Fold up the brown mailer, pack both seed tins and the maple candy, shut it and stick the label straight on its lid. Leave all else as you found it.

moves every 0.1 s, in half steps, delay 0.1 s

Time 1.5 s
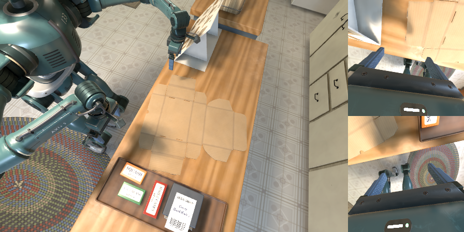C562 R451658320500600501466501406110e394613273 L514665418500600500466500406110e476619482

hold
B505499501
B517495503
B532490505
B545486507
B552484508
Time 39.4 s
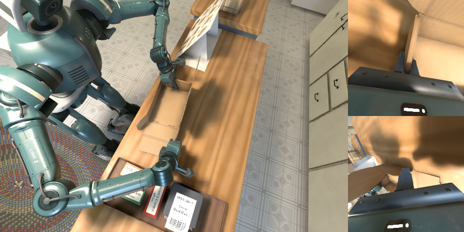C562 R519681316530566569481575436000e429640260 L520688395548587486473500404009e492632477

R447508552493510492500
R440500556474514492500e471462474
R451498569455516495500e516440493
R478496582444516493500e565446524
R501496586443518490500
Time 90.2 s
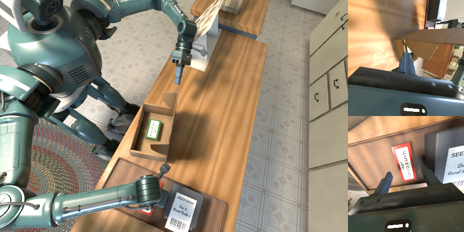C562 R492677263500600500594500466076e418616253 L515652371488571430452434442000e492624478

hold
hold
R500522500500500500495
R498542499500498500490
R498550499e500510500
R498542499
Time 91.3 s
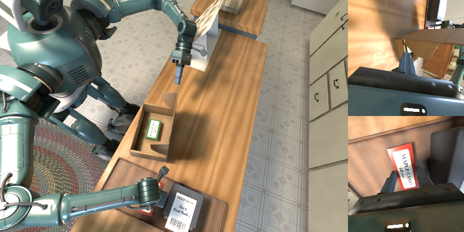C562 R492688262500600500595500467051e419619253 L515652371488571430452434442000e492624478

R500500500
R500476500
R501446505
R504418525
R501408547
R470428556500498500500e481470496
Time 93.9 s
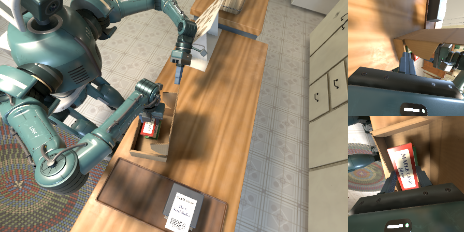C562 R488669332500600500599500483051e446607271 L515652371488571430452434442000e492624478

R516570496
R505544499
R500518500
R500506500500500500517
R501500498
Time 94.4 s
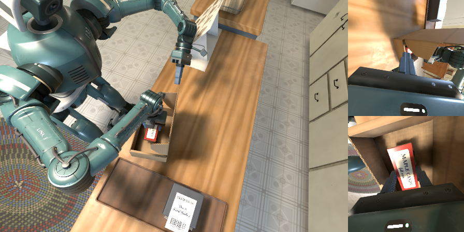C562 R490681332500600500599500483051e448614272 L515652371488571430452434442000e492624478

R500492500e499486502
R496466500
R488440497
R469414489505500499500 L504500498
R447400479512500495500 L509502492502500504500
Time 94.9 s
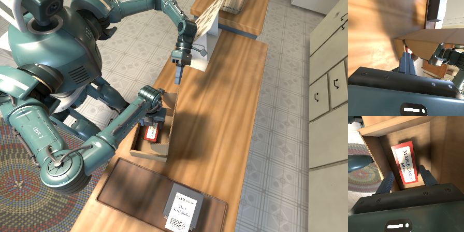C562 R489673331500600500599500483068e447610271 L515652371488571430452434442000e492624478

R441396462526500492500 L524508479506498513500
R450400446539498488496e375498421 L535512467510496519500e532494445
R473398434548498488500e370510430 L540518458512494523500e536494433
R494394427550498489491 L538520455511494525500e534496429
R515396426550496489500 L528522456508494523500e527508433
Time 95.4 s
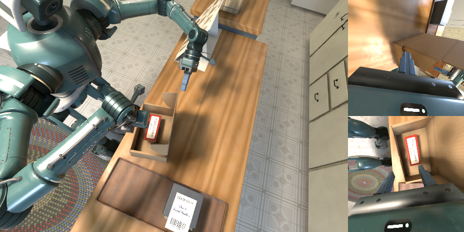C562 R477646319510595530598495483060e421606255 L522655364479573435464433435000e498624467

R528398424553496489492 L516524456507494520500e521512440
R540414431550498489500 L506528450504494521500e516514444
R552438442548498493496 L501536445502494520500e515518442
R580454454546498496500 L501536445501496519500e510518446
R596464461544498500500 L500532452500496516500
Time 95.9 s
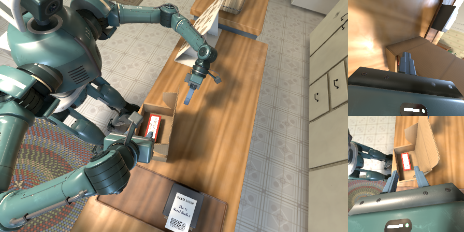C562 R487623302517571568598494483044e409611250 L525662351468571437480430431000e504627451

R591478470535498504500 L499524462500496512500
R574488480526498503500 L499516474499496509500
R542494492515500502500 L499508486500498504500
R515500497
hold
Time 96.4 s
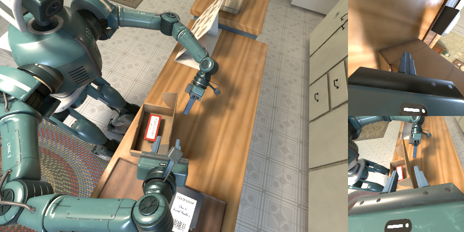C562 R505618295515553584599499483044e426613256 L525667344463568437488429430000e505630442

hold
hold
hold
R506518526500500500496 L484524479
R510534552500500500487e503508499 L470548460
R512542560e504510500 L465554457
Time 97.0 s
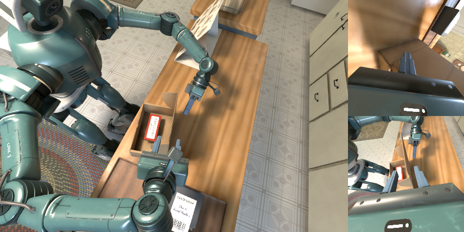C562 R505620297515553583598499483042e426614256 L524668342464568437488429431000e505631441

R510536554500500500480e502510501 L470540469
R508530546 L473524482
R505522535500500500478 L478512494
R502510520 L484502500
R500504507499500495500 L487500502
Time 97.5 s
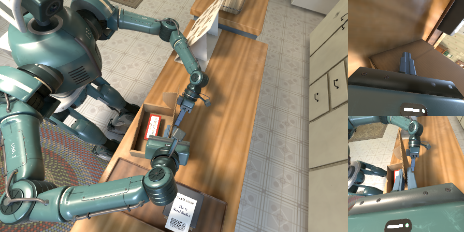C562 R508628310515553584599499483005e428617257 L516678335464568437488429430000e504636438

R495504501495500476500
R487504502492500454500
R483508502490502434500
R481510501488502424500e412522468
R483512502488502421500
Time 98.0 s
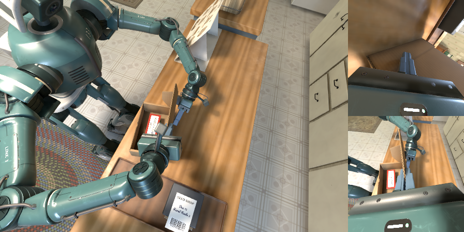C562 R506629311530550581594470484002e419620253 L515678335464568437488429430000e504636439

R486514501487500423500
R488516500488500424500
R488518500487500426500
R490520501489500427500
R493518500490502430500
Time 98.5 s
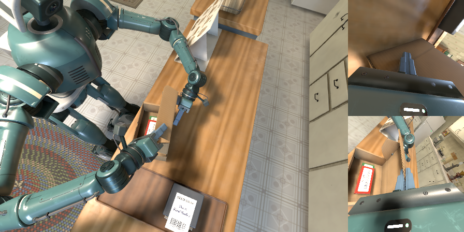C562 R501632312558529576554416491002e399628249 L515678335464568437488429430000e504636439

R497516498491502444500e475528504
R502512497492502461500
R502508497495502469500
R501508498496502470500
R502508501496502470500e495556513
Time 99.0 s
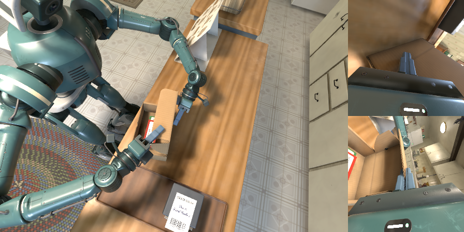C562 R500636312566506575512401498002e393636249 L515678335464568437488429430000e504635439

R502508501496502467500e498590527
R501510498496502463500e500626548
R500512496495502460500e506650573
R501512494496504467500e507628576
R504508493e505570547
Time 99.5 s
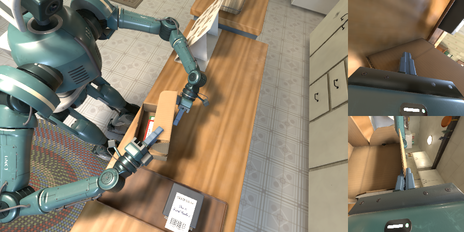C562 R500638313564490576482402503002e392660259 L515678335464568437488429430000e504636439

hold
hold
hold
R505496496505504528510e497476482
R504488493509504556514e497442461
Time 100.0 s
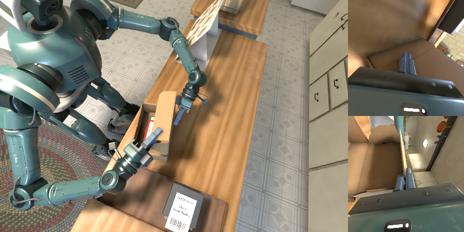C562 R500638313564487576476403504002e393668264 L515677336464569436488429430000e504636439

R494482490512504571500e498412448
R487476483513502574519e496398447
R472470468511502573500
R463462451509506572523
R463454440504510574500
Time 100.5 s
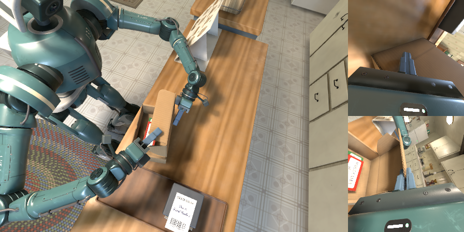C562 R497633309563518575533406494009e393647252 L514678335464568437488429430000e504636439

R474450441499516573516
R504448465489522567500e590468501
R536450498478528561507e647476518
R556464530464532558500e667458534
R557482553453532554505
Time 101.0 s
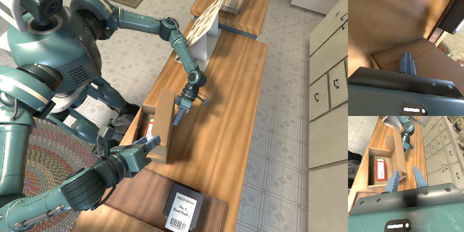C562 R495620298552557563580442487041e408634251 L514678335464569437488429430000e504636439

R549500579444530549500
R540516599442526545503e629392584
R525526602447520536500e592392581
R508530590454514529500e565398579
R489538575466508519500e536424558
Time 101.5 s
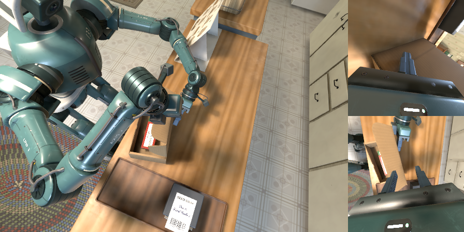C562 R506621318529594516595474484049e443610268 L515678336464568437488429430000e504636439

R475544559476506514500e517444539
R453544538488502509500e493466508
R437540521496500502503
R433540512
R439544509502500501506
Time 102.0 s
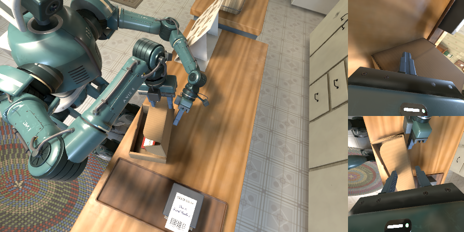C562 R498632331517598496597482483049e446598275 L514678335464568437488429430000e504636439

R454548508
R469550505
R485552503501498503500
R496552500501500505500
R505554499
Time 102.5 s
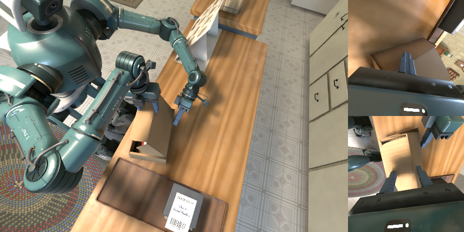C562 R487644333517599497597483483055e444604270 L514678335464568437488429430000e504636439

R510556499500500500500e504522498
R507560500497500489500e496518491
R505562499495500476500e493524489
R498556499494500466500e489526487
R496546500495500465503e487520486 L498500499
